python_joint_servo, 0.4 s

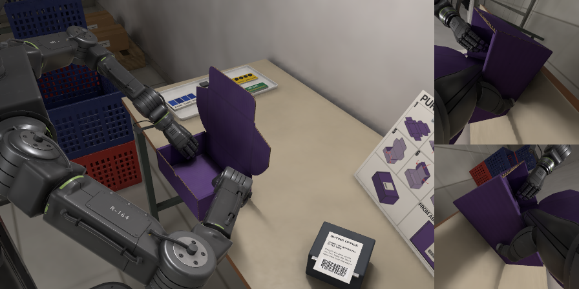R joints 53 53 -77 102 90 -36 -66, 494 -132 30, 38 9 -92, -5 100 8, 19, tips 15 28 103, 19 59 105, 4 59 106, -10 58 102, -23 55 92. L joints 73 50 -107 112 43 -28 -9, 479 110 21, 45 9 -89, -10 99 5, 5, tips 11 -32 103, 17 -49 104, 4 -50 104, -11 -50 102, -23 -50 92. Torso joints 721. Base. Camera 126 -819 802, 35 72 -60, 89 -46 -3
right.servo_j([0.926, 0.932, -1.344, 1.780, 1.564, -0.622, -1.147])
right.gripper.move(0.019)
right.move_thumb(0.015, 0.028, 0.103)
right.move_index(0.019, 0.059, 0.105)
right.move_middle(0.004, 0.059, 0.106)
right.move_ring(-0.010, 0.058, 0.102)
right.move_little(-0.023, 0.055, 0.092)
left.servo_j([1.277, 0.871, -1.860, 1.953, 0.755, -0.497, -0.150])
left.gripper.move(0.005)
left.move_thumb(0.011, -0.032, 0.103)
left.move_index(0.017, -0.049, 0.104)
left.move_middle(0.004, -0.050, 0.104)
left.move_ring(-0.011, -0.050, 0.102)
left.move_little(-0.023, -0.050, 0.092)
torso.move(0.721)
base.move(0.000, 0.000, 0.000)

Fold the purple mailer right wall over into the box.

right.servo_j([0.892, 0.961, -1.342, 1.819, 1.486, -0.523, -1.149])
right.gripper.move(0.000)
right.move_thumb(0.017, 0.054, 0.090)
right.move_index(0.018, 0.040, 0.099)
right.move_middle(0.004, 0.047, 0.102)
right.move_ring(-0.010, 0.055, 0.101)
right.move_little(-0.023, 0.053, 0.091)
left.servo_j([1.259, 0.880, -1.856, 1.946, 0.728, -0.473, -0.151])
left.gripper.move(0.001)
left.move_thumb(0.013, -0.045, 0.098)
left.move_index(0.018, -0.045, 0.103)
left.move_middle(0.004, -0.047, 0.103)
left.move_ring(-0.010, -0.049, 0.102)
